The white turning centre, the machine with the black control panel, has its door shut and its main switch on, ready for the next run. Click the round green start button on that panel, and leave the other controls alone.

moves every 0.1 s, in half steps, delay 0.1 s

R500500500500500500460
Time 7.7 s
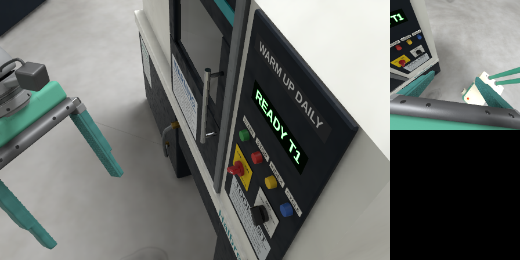C551 R464623311543584468449494414128e342597332

R504506511503498496460
R510518528506494491460
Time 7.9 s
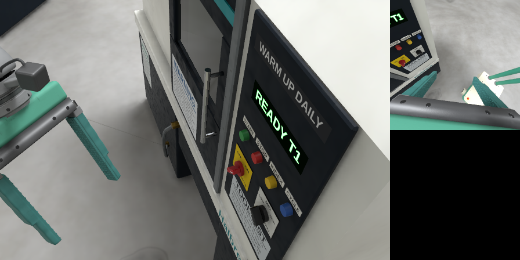C551 R464624312544584469449495414088e342597332

R518532550508488485460
R528546567512482478460
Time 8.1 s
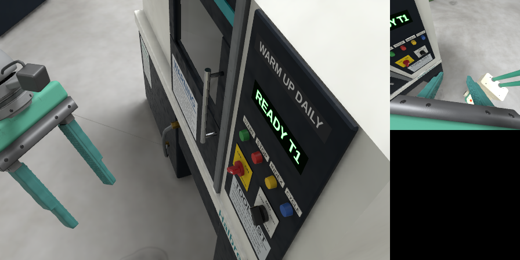C551 R466627317550583474453501412048e339600333

R534552578514480474460
R538554581517480472467
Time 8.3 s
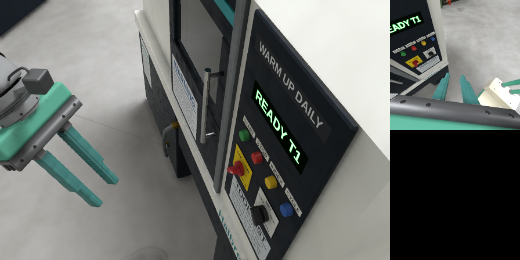C551 R470633325559578482460509409006e335605333

R542554582517478472500
R542552582517478472500
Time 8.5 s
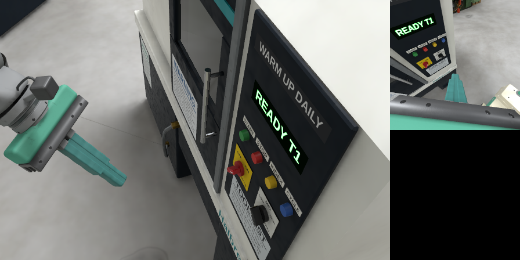C551 R474639334568573491468519407000e332610334

R546550582517478472500
R550550581517478472500
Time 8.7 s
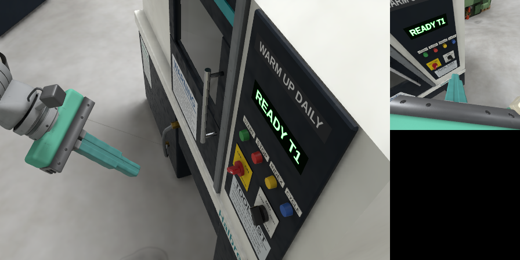C551 R478643341574568499475525406000e331613334

R555550576517478472500
R557548572517478472500e518560513
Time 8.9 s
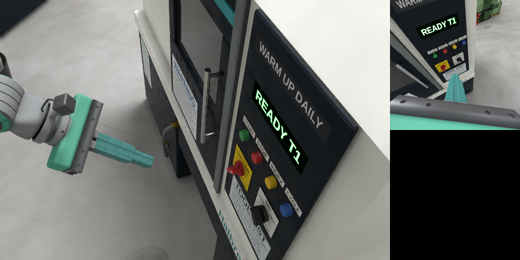C551 R485650352581558511488534407000e332620336

R562542567517478472500e532584515
R567538559517478472500
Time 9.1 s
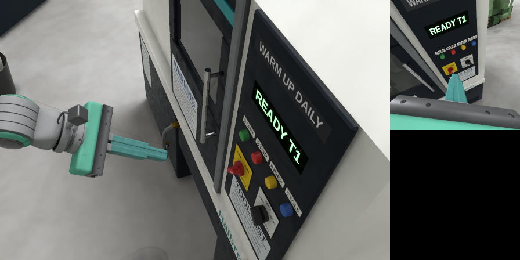C551 R492655359585548521499540409000e335629337

R564530545514482476500
R550520532511486483500
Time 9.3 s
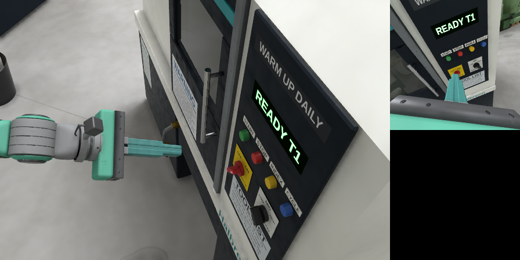C551 R499658364587539528509545411000e340641338

R529510519508490489500
hold
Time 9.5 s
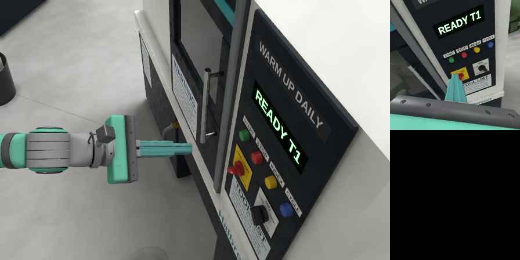C551 R502659366588535533514547413000e344648338

R502500502
hold
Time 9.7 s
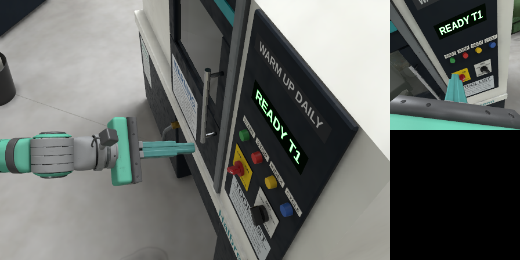C551 R503660367588534533515547413000e344649338

hold
R512502504
R527506508
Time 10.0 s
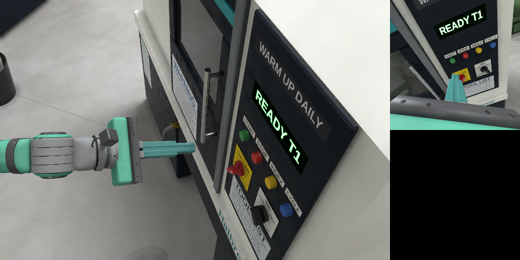C551 R503660367588534534515547413000e344649338

R548510516
R568512521e566494505
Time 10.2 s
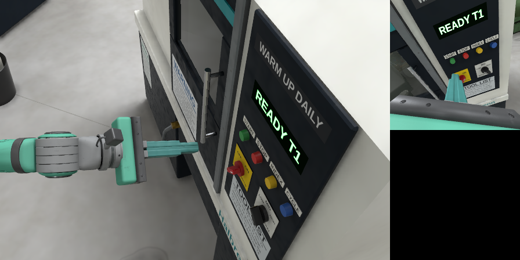C551 R507660368588534534515547413000e350650339

R573510522
R565506523
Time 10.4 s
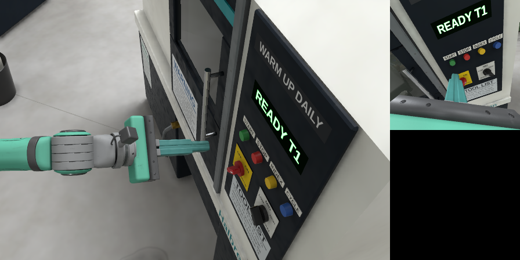C551 R515662370588534533515547413000e358648339

R551502520
R540502515
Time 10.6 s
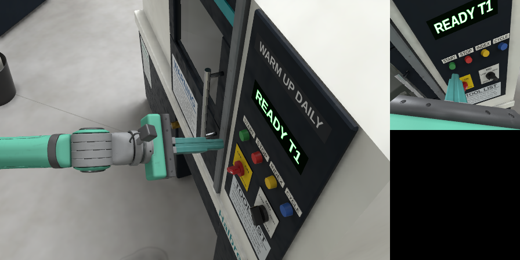C551 R522662373588534533515547413000e364648339

R531500511
R525498508
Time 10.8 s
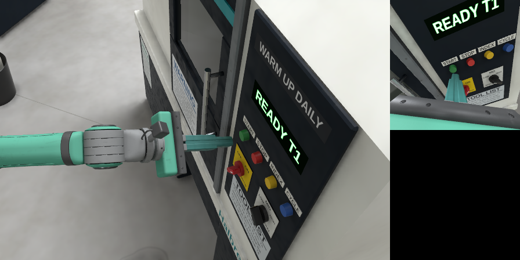C551 R526663374588534533515547413000e368647339

R519498507
R515500508
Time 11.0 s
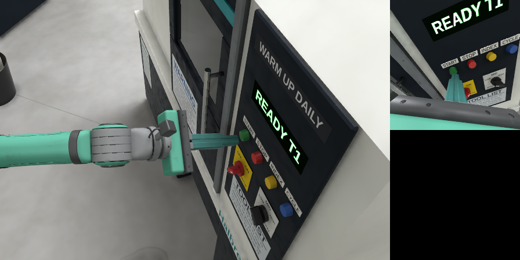C551 R528662375588534533515547413000e370647339

R513500506
hold
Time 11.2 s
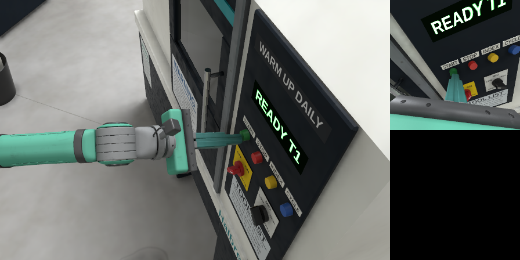C551 R530662376588534533515547413000e372647339

R494500499
R481500493e479496503
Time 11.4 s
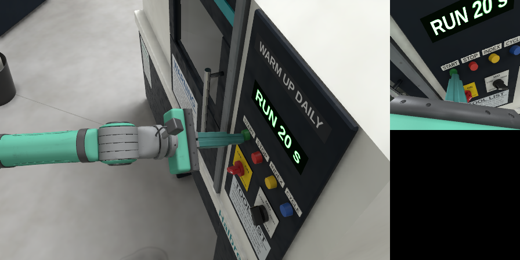C551 R530662376588534534515547413000e371647339

R464500486
R451500480
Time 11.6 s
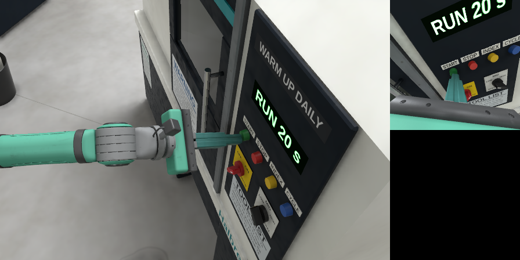C551 R528663376588534534515547413000e370647339

R458500485
R481500493
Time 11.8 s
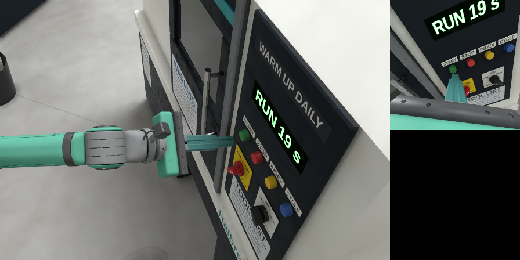C551 R522663373588534534515547413000e362649339

hold
hold
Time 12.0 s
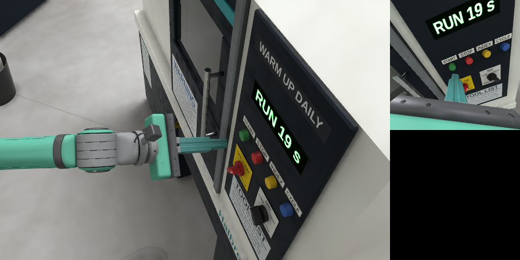C551 R521663372588534534515547413000e362649339

hold
hold
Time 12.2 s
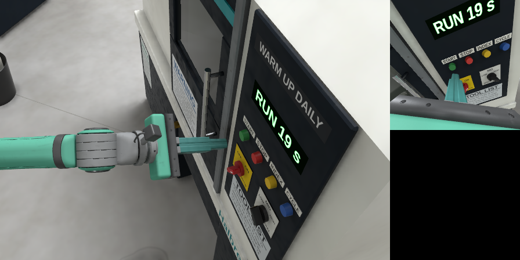C551 R521663372588534534515547413000e362649339

hold
R496498499500500500540
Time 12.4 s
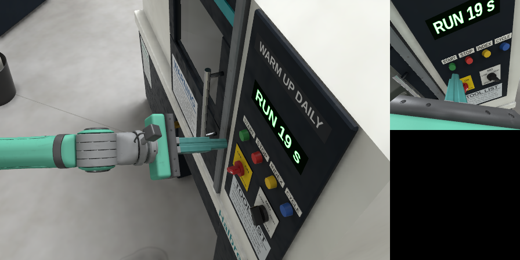C551 R521663372588534534515547413000e362648339

R483498495500500500540
R467496489500500500540
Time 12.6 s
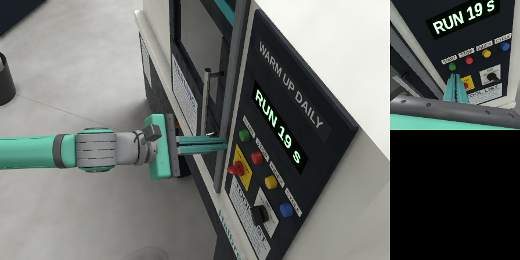C551 R520662372588534534515547413034e360649339

R449492480500500500540
R433484473500500500540e432496497
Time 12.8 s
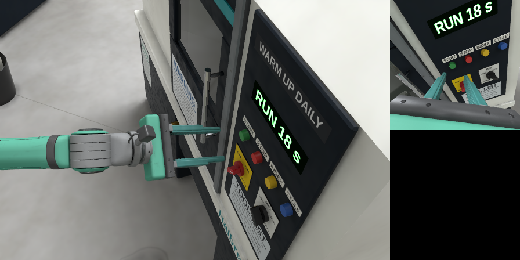C551 R515662371588534534515547413073e355650339

R427478472500500500540
R431472475500502500529
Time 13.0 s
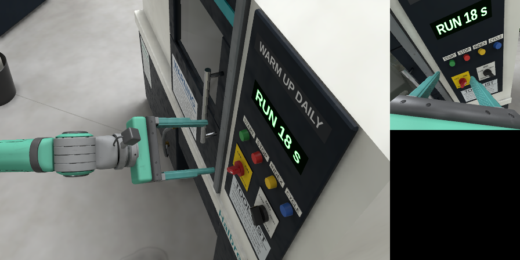C551 R508660368588534534515547413113e347649339

R446474481
R466480486
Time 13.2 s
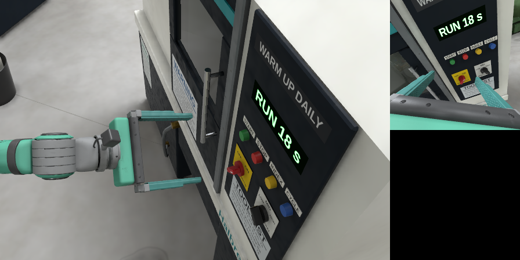C551 R500657365588534534515548413128e341648338

R485490494
R494496499
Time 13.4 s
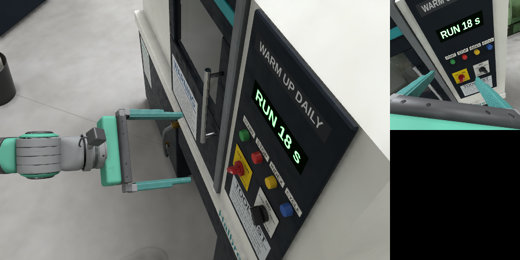C551 R498655364588534533515548413128e340647338

hold
R500500500
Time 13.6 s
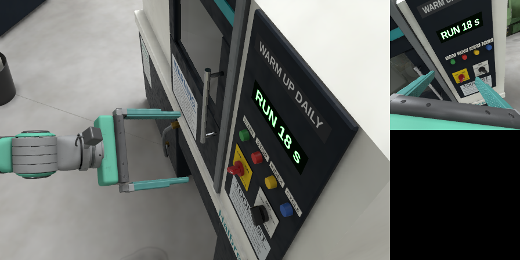C551 R497655364588534533515547413128e339647338

hold
hold
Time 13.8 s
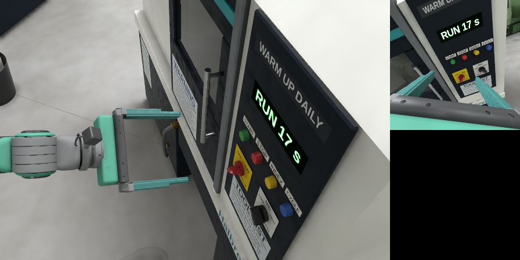C551 R497655364588534533515547413128e339647338

hold
hold
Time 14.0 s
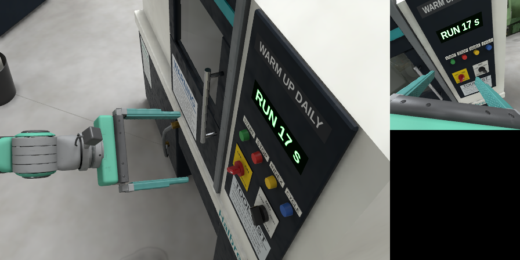C551 R497655364588534533515547413128e339647338

hold
hold
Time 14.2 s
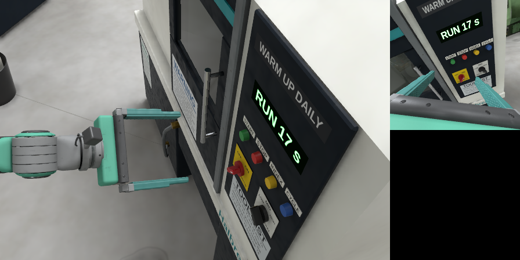C551 R497655364588534533515547413128e339647338

hold
hold
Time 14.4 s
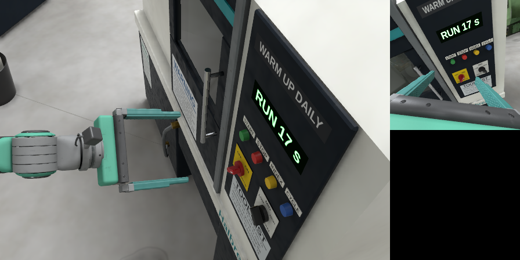C551 R497655364588534533515547413128e339647338

hold
hold
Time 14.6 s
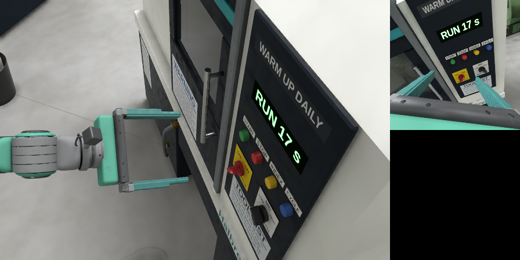C551 R497655364588534533515547413128e339647338

hold
hold
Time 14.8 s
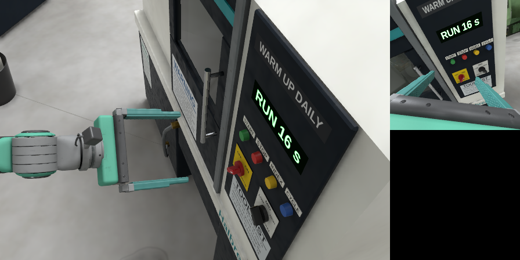C551 R497655364588534533515547413128e339647338

hold
hold
